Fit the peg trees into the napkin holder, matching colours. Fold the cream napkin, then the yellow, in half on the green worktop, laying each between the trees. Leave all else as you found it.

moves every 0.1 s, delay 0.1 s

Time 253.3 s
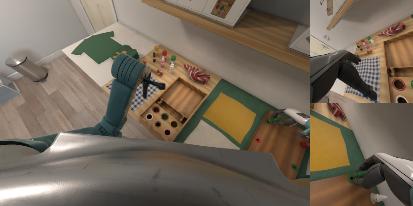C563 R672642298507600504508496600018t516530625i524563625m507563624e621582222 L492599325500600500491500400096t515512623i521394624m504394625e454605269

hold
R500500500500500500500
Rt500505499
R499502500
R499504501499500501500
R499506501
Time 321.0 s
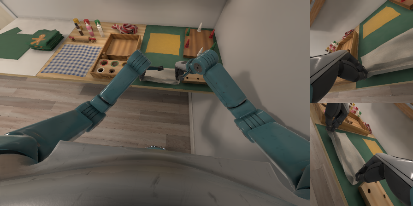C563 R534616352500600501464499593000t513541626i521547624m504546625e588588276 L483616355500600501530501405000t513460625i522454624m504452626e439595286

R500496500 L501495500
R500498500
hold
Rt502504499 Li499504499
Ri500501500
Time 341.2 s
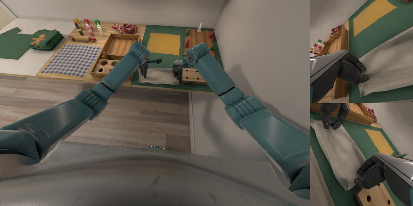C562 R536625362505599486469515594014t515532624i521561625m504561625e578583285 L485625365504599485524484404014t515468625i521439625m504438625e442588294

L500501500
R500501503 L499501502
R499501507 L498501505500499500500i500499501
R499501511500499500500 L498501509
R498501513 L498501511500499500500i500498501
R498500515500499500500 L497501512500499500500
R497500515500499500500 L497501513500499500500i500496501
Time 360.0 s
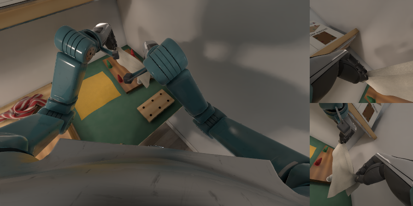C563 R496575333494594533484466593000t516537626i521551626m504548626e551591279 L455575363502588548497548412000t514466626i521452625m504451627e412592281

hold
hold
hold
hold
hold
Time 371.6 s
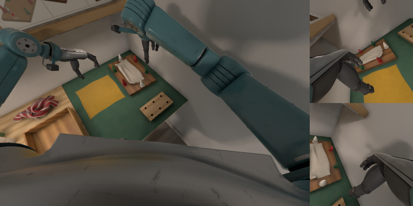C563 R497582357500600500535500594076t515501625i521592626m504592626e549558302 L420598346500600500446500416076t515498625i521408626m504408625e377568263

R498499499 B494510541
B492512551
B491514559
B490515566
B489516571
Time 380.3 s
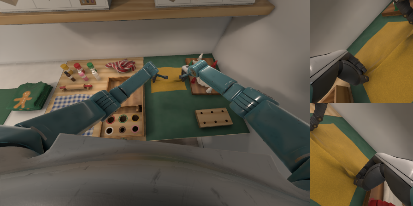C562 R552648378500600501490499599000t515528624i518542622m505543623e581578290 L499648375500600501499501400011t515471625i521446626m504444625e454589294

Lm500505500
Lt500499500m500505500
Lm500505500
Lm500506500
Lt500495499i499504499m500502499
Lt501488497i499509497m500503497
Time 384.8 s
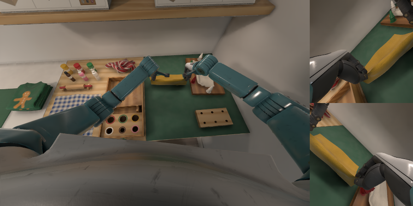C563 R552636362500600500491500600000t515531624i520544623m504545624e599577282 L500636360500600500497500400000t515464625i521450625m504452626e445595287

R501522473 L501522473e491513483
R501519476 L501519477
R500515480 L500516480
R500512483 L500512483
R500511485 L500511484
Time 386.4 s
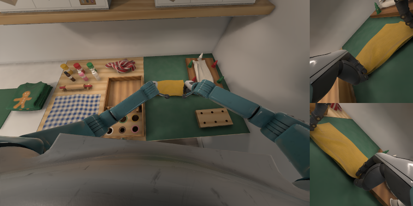C563 R552647345500600500491500600034t515520624i521566626m504571627e605583270 L500647344500600500497500400030t515477625i521433628m504433626e441603275

R500498497t500492501i500517500m500513499 L500498497m500484499
R500498497i500508500 L500498496i500492498
R501498497 L501498497i500497500
R501497497500497500500 L501497497500498500500
R500495497500494500500 L500495497500494500500
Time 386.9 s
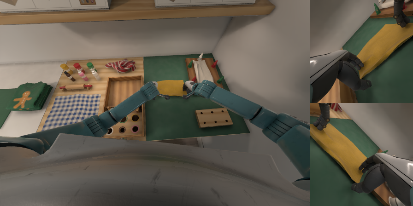C563 R553646344500600500488500599049t515515625i521578626m504578626e607582269 L500646342500600500500500400049t515485624i521421626m504422625e441604274

R501494499500489500500 L500494498500490500500
R502493500500485500500 L501493500500487500500
R502492500501483501500 L501493501500485500500
R502492500501483501500e511483504 L500492500501484500500
R501493500500484500500 L500492500501485501500
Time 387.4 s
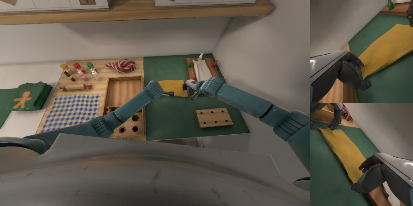C563 R553642344500600501461499592049t515515625i521578626m504578626e612576270 L500642342500600501525501403049t515485624i521421626m504422625e448604273

R501493501500486500500 L501493500500487501500
R501495500500491500500 L501495500500492500500
L500497500500497500500
hold
hold
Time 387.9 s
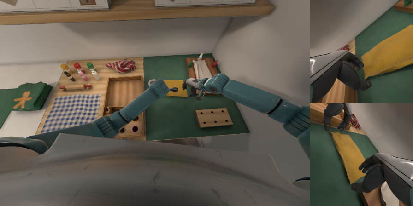C563 R554640343500600501451499587049t515515625i521578626m504578626e614572271 L500640342500600501535501406049t515485624i521421626m504422625e452603273

hold
R495501512502500501500
R491502524504500502500
R490503529504500503500
R490504528504500503500
R491505525505500502500
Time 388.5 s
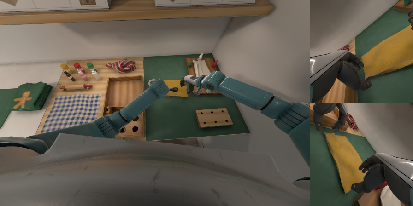C563 R549642355496600506451492587049t515515625i521578626m504578626e607574277 L501640342500600501535501406049t515485624i521421626m504422625e452603273

R492506521504500502500
R495509513
R498511505
R500511501501501500500
R500509500
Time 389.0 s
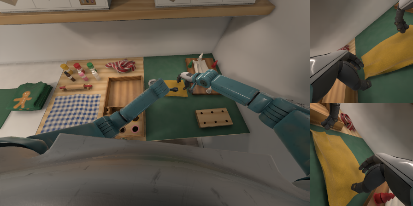C563 R547646361494599510452488587049t515515625i521578626m504578626e601577280 L501640342500600501535501406049t515485624i521421626m504422625e452603273

R500505500
hold
hold
R500502498t500501500
R500501496
R500501492t501501500
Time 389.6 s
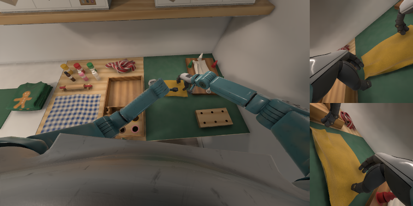C563 R547647361494599511452488587048t514515625i521578626m504578626e601578279 L501640342500600501535501406049t515485624i521421626m504422625e452603273

R500501489t501500499
R500501487 L500500500
R500501487
R499500487
R500500487
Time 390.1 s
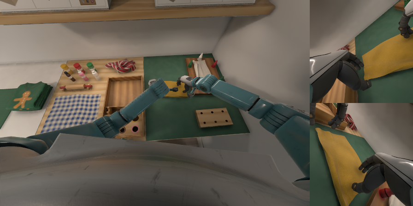C563 R547647354494599511452488587047t515516624i521578626m504578626e605579275 L500640342500600501535501406049t515485624i521421626m504422625e452603273

R500500490t501498501
R500499494
R500496497
R500493499
R500488500e506492502
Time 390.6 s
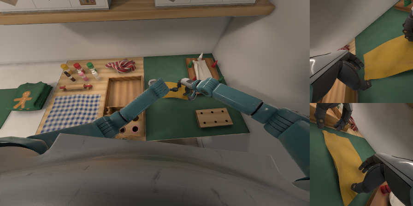C563 R547646351494599511452488587049t516515625i521578626m504578626e607579272 L500640342500600501535501406049t515485624i521421626m504422625e452603273

R502485498t499501500
R506487491497501499500
R509492484494502497500
R510495481493503497500
R510497481494503497500
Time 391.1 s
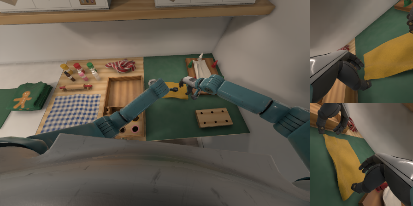C563 R550640345497600504454495589048t515515625i521578626m504578626e612575271 L500640342500600501535501406049t515485624i521421626m504422625e452603273

R507500488496501498500
hold
R500501500
hold
hold
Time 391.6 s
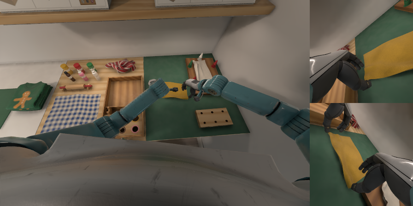C563 R552640342499600501455499589048t515515625i521578626m504578626e613574270 L500640342500600501535501406049t515485624i521421626m504422625e452603273

R499508496500504500500 L502507500500501500500
R499515492500507500500 L503514501500502500500
R499516492500506500500 L503516500500502500500
R499514494500504500500 L502515500e498500500
R499512497 L501512500500501500500
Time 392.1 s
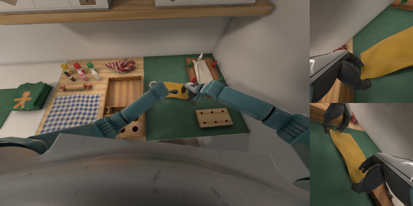C563 R552646339499600501462499593048t515515625i521578626m504578626e612579267 L502646342500600501532501405049t515485624i521421626m504422625e452604273

R499509499 L500509500
R500506500 L500506500
hold
Rm501501500 L500503500500500500500
hold
Rt500503500i500496500m501497500 Lt500496500i500503500m500502500
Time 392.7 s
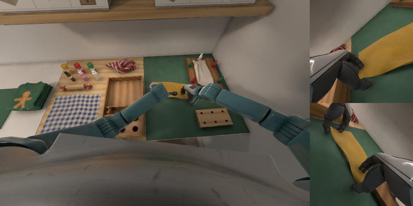C562 R551648339499600501463499593048t515515625i521578626m504578625e611580267 L502648343500600502532502405049t515485624i521422626m504422625e452604273

Rt500505500i500494500m500495500 Lt500494500i500505500m500505500
L500502500i500505500
Rt500506500i500493500m500495501 Li500506500m500505500
Ri500493499m500495500 Lt501495500i500506500m500505500
Rt500506500i500493500m500495500 Lt501495500i500506500m500505500
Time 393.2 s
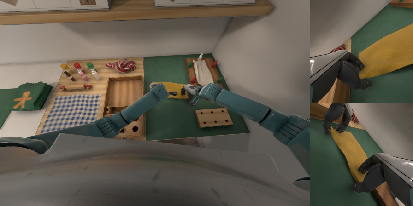C562 R551648339499600501463499593038t515518625i521570626m504572626e611580267 L502648343500600502532502405039t515482624i521428626m504428625e452604273

R501503499t500506500i500494500m500494500 Lt500495500i500506500m500505500
Rt501507500i500495500m500495500 Lt500495500i500506500m500505500
Rt501508500i500493500m500495500 Lt500494499i500507499m500505500
Rt500508499i500494500m500495500 Lt500494499i500507499m500505500
Rt500509499i500494500m500495500 Lt500495500i500507500m500505500
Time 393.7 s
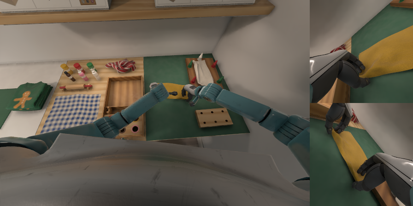C562 R551648339499600501463499593026t515522625i521561626m504564625e611580267 L502648343500600502532502405025t515476624i521436625m504436625e452604273

Rt500509499i500493499m500495500 Lt500496500m500505500
Rt500506500i500493500m500495500 Lt500496500i500506500m500505500
Rt500505500i500493500m500495500 Lt500495500i500508499m500505500
Rt500505500i500493499m500495500 Li500508499m500505500
Rt500505500i500492498m500494500 Lt500496500i500507499m500505500
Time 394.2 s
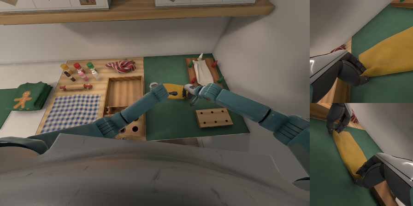C562 R551648339499600501463498593005t515534625i521552626m504556625e611580267 L502648343500600502532502405010t515469624i521445626m504445625e452604273

Rt500505500i500494498m500494500 Lt500495500i500506500m500505500
Rt500506500m500495500 Lt500495500i500506499m500505500
Rt500507499m500495500 Lt500494500i500507498m500505500
Rt500504499i499499500 Lt500493500m500506500
Rt501511497i499494498m500497499 Lt500492499m500500499
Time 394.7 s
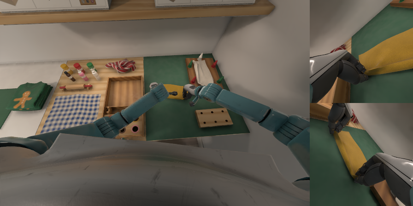C562 R551648339499600501463499593000t515535625i521550626m504550626e611580267 L502648343500600502532502405000t515466626i521451625m504450626e452604273

Rt501517494i498489496m500496497 Lt501495499i499500500m500502499
Rt502522492i498487494m500494496 Lt501488496i499505498m501505498
Lt502483494i499509496m501508497
Rm501494497 Lt502479492i499512495m501509496
hold
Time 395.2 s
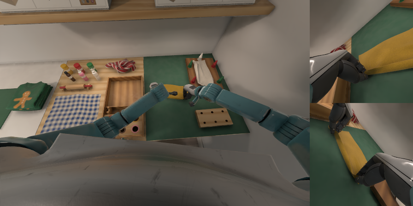C562 R551648339499600501463499593000t514536625i517550625m505549625e611580267 L502648343500600502532502405000t515464625i521451625m504450626e452604273

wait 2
R502502500t502518494i503488496m500496498 L500502499t502482494i498510496m500507497
R502501500t502516495i503489496 L500501499t502484495i499508497
R501500500t502515495i501490496m500497498 L500499499t502485495m500506497
R500497500t501514496i499491497m500497499 L499497499t502486496i500507498m500505498
R500492500t500513496i499492497 L499492500
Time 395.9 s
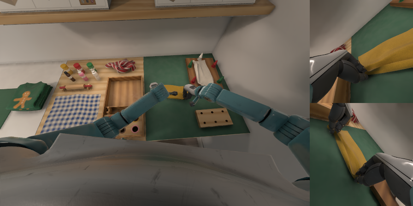C563 R551647338499600501463499593000t516537625i521550626m504550625e611580267 L502647342500600501532501405000t515465625i522452625m503451626e452604273

R501488500m500497499 L500488500t501486496
R501486500t500512496 L500485500t501486496m501505498
R500484500i499493497 L500485500i499505498
R500484500 L500484500
R500485500t500512497 L500485500
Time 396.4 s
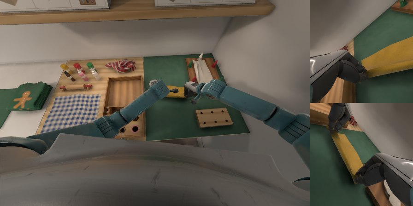C563 R552639338499600501463499593000t515537625i521550625m504550625e614577267 L502639342500600502532502405000t515465626i521452625m504451626e452603274

R500490500 L500490501t501487496
R500496500t500511497 L500495501
R500499500
hold
hold
R500482500 L500483499502500501500
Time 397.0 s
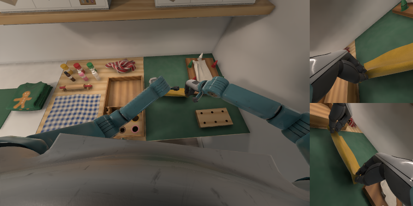C563 R551637338499600501463499593000t515537625i521550626m504550626e614576267 L502637342500600501532502405000t515465625i521452625m504451626e452603274

R500464500e508484505 L500465499505500502500e500496508
R500457500e509480506 L500457499506500502500
R499459500500501500500 L499458500505500502500
R494460500500502500500 L495460503505502502500
R486462499500503500500 L488463508506504502500
